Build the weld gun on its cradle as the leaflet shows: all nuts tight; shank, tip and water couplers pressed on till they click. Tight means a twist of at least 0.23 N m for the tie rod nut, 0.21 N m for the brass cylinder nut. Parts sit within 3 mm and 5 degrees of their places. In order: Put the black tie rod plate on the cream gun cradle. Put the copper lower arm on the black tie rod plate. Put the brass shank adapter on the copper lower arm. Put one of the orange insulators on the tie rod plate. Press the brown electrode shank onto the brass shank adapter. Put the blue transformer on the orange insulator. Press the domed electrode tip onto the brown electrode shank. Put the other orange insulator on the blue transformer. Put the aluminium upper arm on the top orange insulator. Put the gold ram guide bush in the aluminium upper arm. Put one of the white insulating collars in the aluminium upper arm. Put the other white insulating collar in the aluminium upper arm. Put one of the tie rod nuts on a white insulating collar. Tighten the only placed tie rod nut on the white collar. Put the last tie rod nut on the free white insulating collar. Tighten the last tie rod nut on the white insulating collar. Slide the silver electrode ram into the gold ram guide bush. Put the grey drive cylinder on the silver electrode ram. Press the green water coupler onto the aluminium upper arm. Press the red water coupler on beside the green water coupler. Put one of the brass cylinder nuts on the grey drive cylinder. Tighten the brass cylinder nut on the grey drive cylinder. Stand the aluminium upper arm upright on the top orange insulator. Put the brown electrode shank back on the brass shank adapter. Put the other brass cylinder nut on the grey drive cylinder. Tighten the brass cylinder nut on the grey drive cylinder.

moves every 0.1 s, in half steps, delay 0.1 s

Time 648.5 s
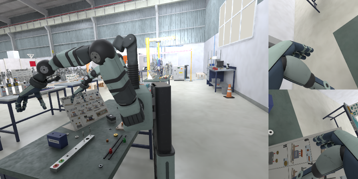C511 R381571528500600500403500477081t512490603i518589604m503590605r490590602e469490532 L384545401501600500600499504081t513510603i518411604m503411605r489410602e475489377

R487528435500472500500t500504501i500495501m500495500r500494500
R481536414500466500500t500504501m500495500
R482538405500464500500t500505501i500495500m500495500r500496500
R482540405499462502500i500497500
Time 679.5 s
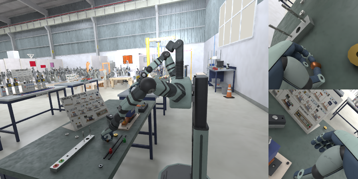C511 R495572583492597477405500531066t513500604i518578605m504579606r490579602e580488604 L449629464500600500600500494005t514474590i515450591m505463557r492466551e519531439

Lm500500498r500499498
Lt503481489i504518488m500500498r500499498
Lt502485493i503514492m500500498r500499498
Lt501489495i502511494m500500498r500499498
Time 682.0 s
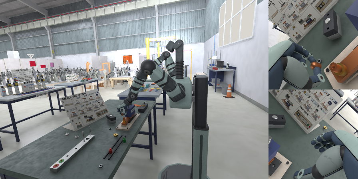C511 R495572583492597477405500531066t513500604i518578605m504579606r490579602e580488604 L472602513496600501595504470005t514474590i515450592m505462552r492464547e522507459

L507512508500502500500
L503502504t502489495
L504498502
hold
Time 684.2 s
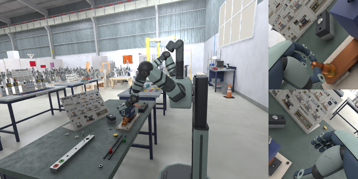C511 R495572583492597477405500531066t513500604i518578605m504579606r490579602e580488604 L474607516495600501595505469005t514474590i519451592m505462552r492464547e519509462

Lt504482491i500517488
L503508499t506479489i503519486
Lt506477487i504521484
hold
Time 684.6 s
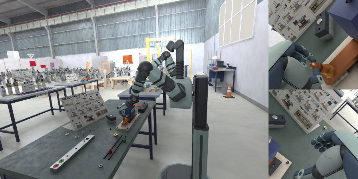C511 R495572583492597477405500531066t513500604i518578605m504579606r490579602e580488604 L474608516495600501595505469005t512474590i515450591m505462552r492464547e518510463

hold
L503510499
L503512499
L502514496
L502516496
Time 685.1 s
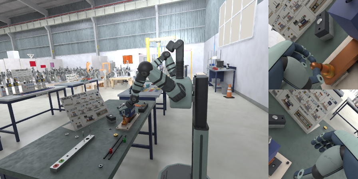C511 R495572583492597477405500531066t513500604i518578605m504579606r490579602e580488604 L474608516495600501595505469005t513474590i515450591m505462552r492464547e518510463

L502518496
L503516499
hold
L502514496
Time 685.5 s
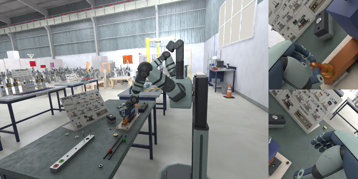C511 R495572583492597477405500531066t513500604i518578605m504579606r490579602e580488604 L474609516495600501595505469005t513474590i515450591m505462552r492464547e517510463

hold
hold
L503506499
L503500499t505482491i504517489
Lt502494498i501506497
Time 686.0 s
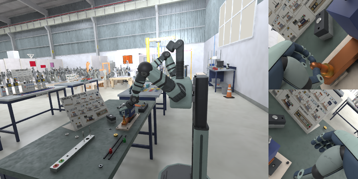C511 R495572583492597477405500531066t513500604i518578605m504579606r490579602e580488604 L474609516495600501595505469005t513474590i515450591m505462552r492464547e517510463

Lt500500499i501500500
Lt500501500i500499500
Li500499500
L503500499t500502500i500499500
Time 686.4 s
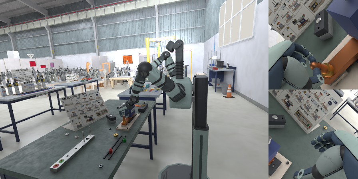C511 R495572583492597477405500531066t513500604i518578605m504579606r490579602e580488604 L474609516496600501595505469007t513475590i515449592m505462552r492464547e518510463

Lt499504500i499497500
Lt499505500i499496500
Lt499502500
Lt501499500i500497500m500501504r500501504
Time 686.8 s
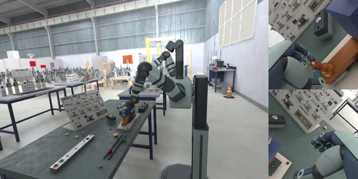C511 R495572583492597477405500531066t513500604i518578605m504579606r490579602e580488604 L474609516496600501595504469013t512479590i515446592m505462552r492464547e518510463

Lm500501505
Lm500500506r500500505
Lm500500505r500501505
Lm500500505
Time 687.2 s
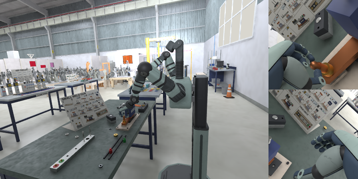C511 R495572583492597477405500531066t513500604i518578605m504579606r490579602e580488604 L474609516496600501595505469012t513478590i515443592m505463558r492465551e518510463

Lt501500501r500501503
L502496501
L502490501t501500500
L502482501
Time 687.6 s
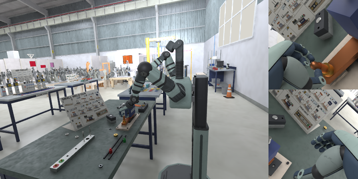C511 R495572583492597477405500531066t513500604i518578605m504579606r490579602e580488604 L474609516496600501595505469012t514478591i515443592m505463562r492466555e518510463

L504478500
L504476500t500498500i500502500
L502476501t500495500i500505500
L502480501i500505500
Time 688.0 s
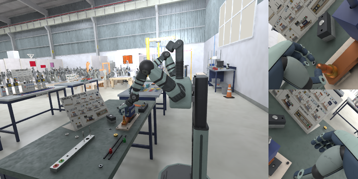C511 R495572583492597477405500531066t513500604i518578605m504579606r490579602e580488604 L474604516495600501595505469011t514477590i515444592m505463562r492466555e520507462

L502488501i500505500
Li501505500
Lt500499500i501505500
Lt500498500i501505500
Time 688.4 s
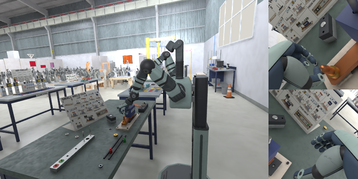C511 R495572583492597477405500531066t513500604i518578605m504579606r490579602e580488604 L474602516496600501595505469003t515473590i515451592m505463562r492466555e522506462

Lt500497500i500505500
Lt500496500i500505499
Lt500496500
Lt500496500
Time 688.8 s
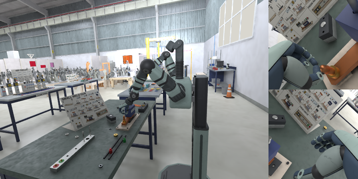C511 R495572583492597477405500531066t513500604i518578605m504579606r490579602e580488604 L474602516496600501595505469000t515469591i516457592m505463562r492466555e522506462

Lt500496500
L503500499t500495500
Lt500499499i500502499
Lt501498498i501504498m500500498r500500498
Lm500500497
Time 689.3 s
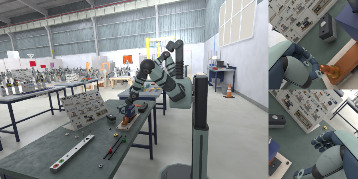C511 R495572583492597477405500531066t513500604i518578605m504579606r490579602e580488604 L474602516496600501595505469000t514466591i516457592m505463562r492466555e522506462

Lr500500497
L503504499499500497500m500500497
L501516498499500493500r500499498
L501520498497500492500
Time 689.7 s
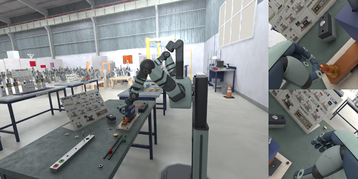C511 R495572583492597477405500531066t513500604i518578605m504579606r490579602e580488604 L474603516497600501595503469000t515467591i516458591m505463558r492466552e522506462

L500514500
L502508501t500498499i500502499
L504510500t501489494i501509494
L503514499t503482488i504516487m500500499r500500499
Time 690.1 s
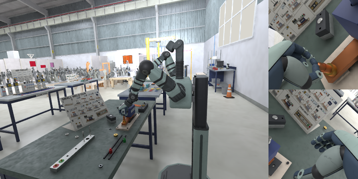C511 R495572583492597477405500531066t513500604i518578605m504579606r490579602e580488604 L474605515500600500595500469000t515467590i516458591m505463557r492465551e520508463

L503516499t504478484i504519483m500500498r500500498
L503518499t504478485i504519484m500500497
L503522499r500500498
Lm500500498r500499498
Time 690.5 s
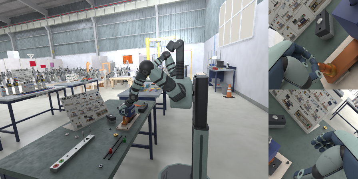C511 R495572583492597477405499531066t513500604i518578605m504579606r490579602e580488604 L474606516499600501595501469000t514466589i517459590m505463555r492465549e519508463

Lm500499498
Lr500499499
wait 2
L504514497r500500499
L504504497
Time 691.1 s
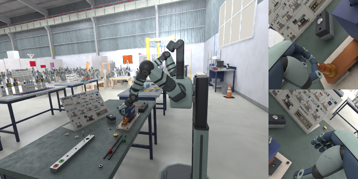C511 R495572583492597477405500531066t513500604i518578605m504579606r490579602e580488604 L474606516499600501595501469000t514466589i517459590m505462553r492464547e519508463

L503488499
L503476499
L504476500
Lt504480485i504518484
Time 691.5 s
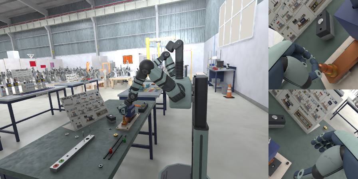C511 R494573583492597477405500532066t513500604i518578605m504579606r490579602e580488604 L473604516500600500595500469000t514465590i516458591m505462553r492464547e521506462

hold
Lr500500501
hold
hold
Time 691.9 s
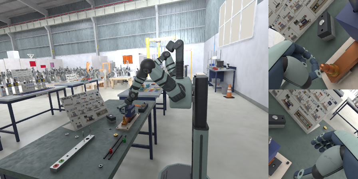C511 R495572583492597477405500531066t513500604i518578605m504579606r490579602e580488604 L474602515500600500595500469000t514465590i516458591m505462553r492464547e522506462

Lt504482487i504517486m500500499r500499499
Lt503486490i503512490m500499498r500499498
L503500499t502491493i502508493
L502508501t501495496i501504496m500499498r499499498
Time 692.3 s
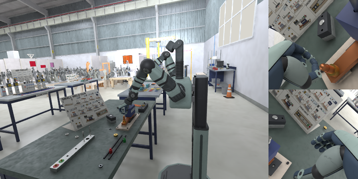C511 R495572583492597477405500531066t513500604i518578605m504579606r490579602e580488604 L474602515500600500595500469000t514465590i516458591m505462552r492463546e522506462

L502516501t501500499i501500499
L502516501i501500500m500501502r500501501
L502510501t500500499m500502504r500501503
L503508499m500502505r500501504
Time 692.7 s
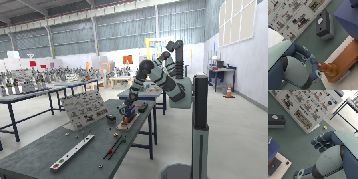C511 R495572583492597477405500531066t513500604i518578605m504579606r490579602e580488604 L474605515500600500595500469000t514467590i517457591m505461550r491463545e520507463

L504508500m500501504r500501503
L504510500t501495498i500504498m500500503r500501503
L504512500t503486492i502512492
L505516498t504479486i503518486m500500499r501500500
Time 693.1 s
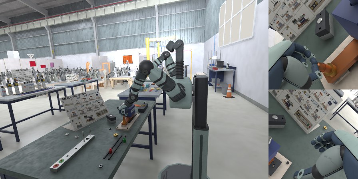C511 R495572583492597477405500531066t513500604i518578605m504579606r490579602e580488604 L474606516499600500595501469000t514467589i517458590m505463556r491465550e520508463

L504518497i504518486m500500498r500499498
L504520497t505479486
L504524497m500499498r500499498
hold
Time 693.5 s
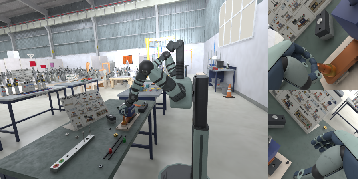C511 R495572583492597477405499531066t513500604i518578605m504579606r490579602e580488604 L474606516499600501595501469000t513466588i516458589m505463555r491464549e519508463

Lt505478487i504519486m500499498r500500499
Lr500500499
hold
Lt505478486
L504514497e492510498
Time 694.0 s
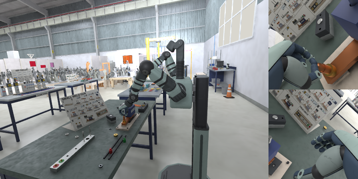C511 R495572583492597477405499531066t513500604i518578605m504579606r490579602e580488604 L474606516499600501595502469000t513466589i517458590m506462553r492464547e519508463

L504504497
L504490497i504519484
L504476497
L505476498t506479484i505519483
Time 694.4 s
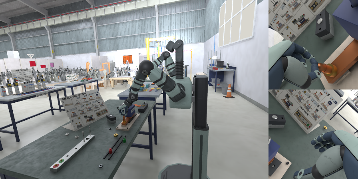C511 R494573583492597477405500532066t513500604i518578605m504579606r490579602e580488604 L473605516500600500595500469000t513465590i516458591m506462552r492464547e520508462

hold
hold
hold
Li505519483
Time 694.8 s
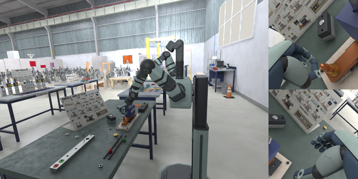C511 R495572583492597477405500531066t513500604i518578605m504579606r490579602e580488604 L474602515500600500595500469000t513465590i516458591m506462552r492464547e522506462

hold
Lt505481486i504518485m500500499r500499499
Lt504486490i504513489m500499498r500499498
Lt503491493i503509493
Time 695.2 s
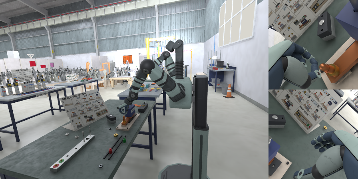C511 R495572583492597477405500531066t513500604i518578605m504579606r490579602e580488604 L474602515500600500595500469000t513465590i516458591m506462552r492463546e522506462

Lt502495496i501505496m500499498r500499498
Lt502501499i501500499
Rt500499500i500501500m500496499r500499500 Lt501501499m500501502r500500501
Rt500496500i498505500m500483493r500488499 Lm500502504r500501503
Rt500493499i496508499m501465478r501465486 Lm500502505r500502504
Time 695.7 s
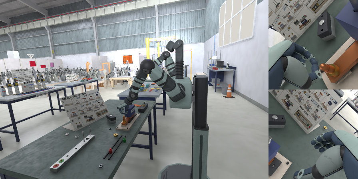C511 R495572583492597477405500531066t513500604i518579605m504578605r490578602e580488604 L474602515500600500595500469000t514467590i517457591m506461550r492463545e522506462

Rt500491499i496508499m501465465r502458465 Lm500501504r500502504
Ri498505499m499478469r502471460 Lm500500503
Ri498503499m500492480r501490470 Lt501499500m500500502
Ri498501500m501498492 Lt501498500r500500501
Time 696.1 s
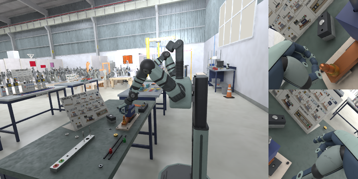C511 R495572583492597477405500531060t513490603i514588604m504538572r491534570e580488604 L474602515500600500595500469000t514467589i517457591m506463556r492465550e522506462

Ri499500500m501500496r500501494
R503500504t500501500i499498500 L503496499
R506516528504488502500t500504501i500495501r500500499 L498472490500498500500
R508536558507472504500t500507501i500492499 L491444478500496500500
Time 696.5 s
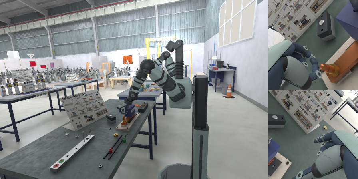C511 R495572583492597477405500531060t513490603i513588604m505537563r492534555e580488604 L474602515500600500595500469000t514466590i517457591m506463557r492465551e522506461

R511548578509462505500t500508498i500492496 L484432462500494500500
R511554587510460507500t500506497i500494494 L477432448500492500500
R510556589510458507500t500506494i500496494 L475432440500492500500
R510556589511456506500t500504494 L471432433500492500500i500502499
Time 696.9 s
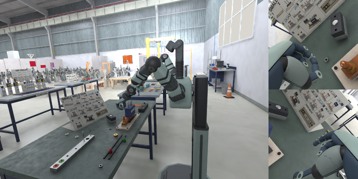C511 R496582599494598482400495507045t513499603i513577601m505537563r491534555e580494620 L470589507500600500596500473000t514466590i517457591m506463557r492465551e531503453

R510554589512458504500t500505498i500497500 L471432433500492500500
R510554589512458504500t500511500i501489499m500500498r500500498 L473432434500490500500
R510556589510456503500t500501498i500500499m500500499r500501500 L473432434499490502500
R510556589510456503500t500498498r500500501 L472434436497490501500e514506482
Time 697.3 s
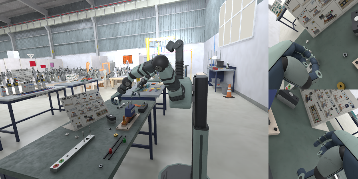C511 R499595618496599488404493474035t513506599i513571598m505537562r491534555e580505636 L463574493500600501598500479000t514466590i517457591m506463557r492465551e539502446

R510556589510458503500m500500501r500500501 L472434436498490499500e500518478
R510556589509458500500 L471434433500490500500e496516482
R511556587509456500500 L472434436500492500500e497504496
R510554586509458500500 L476438442500492500500e497494510
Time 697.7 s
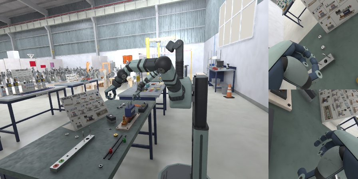C511 R501608638498600494417495444038t513505597i513574597m505537562r491534556e575517644 L457560479500600500599500487000t514466590i517457591m506463557r492465551e541504441

R511548575507464499500 L487460464
R508538558507472499500 L497486487
R505522534504484500500
hold
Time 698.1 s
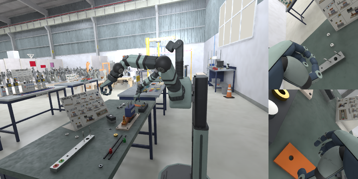C511 R503618655500600499436500423039t513504597i513574597m505537563r491534556e569531647 L453552471500600500599500490000t514466590i517457591m506463557r492465551e541504442

hold
L504498497
R503498499500500500500
hold
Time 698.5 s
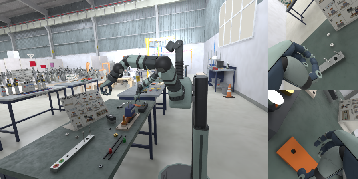C511 R503619656500600500438500422039t513504597i513574597m505537563r491534556e568533648 L453552471500600500599500490000t514466590i517457591m506463557r492465551e542504442

R501506498
R501522498500502500500
R501532498
R503528499
